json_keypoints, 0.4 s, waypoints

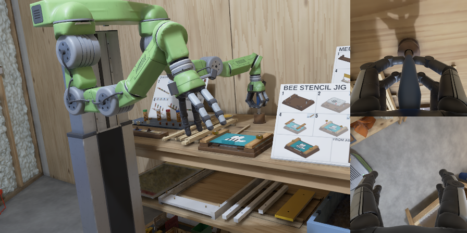R 580 -195 247, 34 0 -94, 83 -47 30, 126, tips 18 -74 147, 18 74 147, -18 74 147, -18 -74 147. L 242 771 84, 0 1 -100, 99 -14 0, 12, tips 19 14 130, 18 -14 131, -18 -5 129, -18 5 129. Base. Camera 1096 -904 461, -64 74 -20, 77 63 -10
{"right": {"points": [539.2, -194.4, 359.5, 519.6, -160.5, 224.6, 640.8, -229.0, 268.8], "thumb": [18.4, -73.9, 146.6], "index": [18.4, 73.8, 146.7], "middle": [-18.4, 73.7, 146.7], "ring": [-18.4, -73.8, 146.7]}, "left": {"points": [241.3, 770.5, 203.6, 257.6, 769.2, 83.7, 225.8, 773.6, 83.6], "thumb": [19.5, 14.1, 130.4], "index": [18.4, -14.0, 130.8], "middle": [-18.4, -5.1, 129.0], "ring": [-18.4, 5.0, 128.7]}, "base": [0.0, 0.0, 0.000]}

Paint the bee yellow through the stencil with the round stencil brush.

{"right": {"points": [538.5, -196.3, 359.3, 519.0, -162.1, 224.4, 640.2, -230.6, 268.7], "thumb": [18.4, -73.8, 146.7], "index": [18.4, 73.6, 146.7], "middle": [-18.4, 73.6, 146.7], "ring": [-18.4, -73.6, 146.7]}, "left": {"points": [235.1, 748.1, 244.6, 251.1, 769.1, 127.1, 231.3, 771.9, 126.6], "thumb": [18.1, -3.1, 118.3], "index": [18.4, 12.0, 111.6], "middle": [-18.4, 17.9, 111.1], "ring": [-18.4, -17.8, 111.0]}, "base": [0.1, -0.1, 0.000]}
